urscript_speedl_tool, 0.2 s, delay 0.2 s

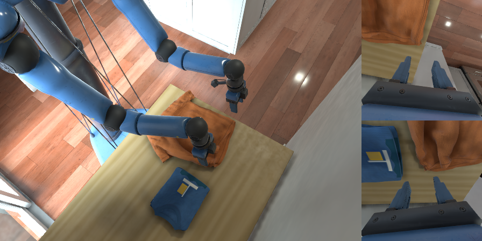R 58 986 351, 19 98 -8, 40 0 92, 55. L 201 988 587, 17 98 -10, 49 0 87, 50. Base. Camera 1135, -4 89 46, 100 5 0

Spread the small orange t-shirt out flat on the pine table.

speedl(in_tool([0.018, -0.002, 0.086, 0.00, 0.00, 0.00]), a=5) # right
rq_move(107) # right
speedl(in_tool([0.018, 0.000, 0.089, 0.00, 0.00, 0.00]), a=5) # left
rq_move(118) # left
set_base([0.000, 0.000, 0.00])
